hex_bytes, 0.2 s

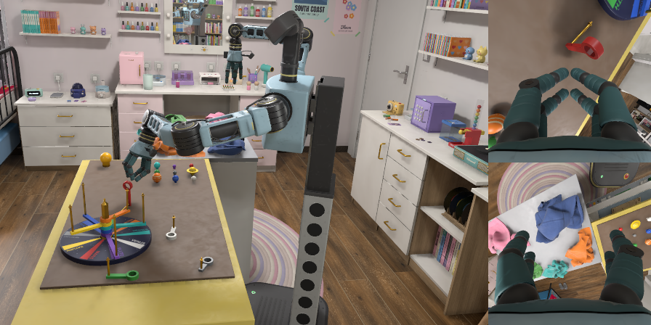R -27 394 2138, 0 100 0, -22 0 -98, 112, tips 19 -66 131, 19 66 131, -19 66 131, -19 -66 131. L -376 665 1540, -30 91 -29, -74 -42 -53, 2, tips 18 9 131, 19 -9 131, -19 -9 131, -19 9 131. Base. Camera 766, 2 36 93, 100 -5 0

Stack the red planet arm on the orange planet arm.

80080080080080080000080080080080080080080080080080080080087D8A279890B771950E4D80082A7FD8007D97FD8007D47FE80082B7FE800800800
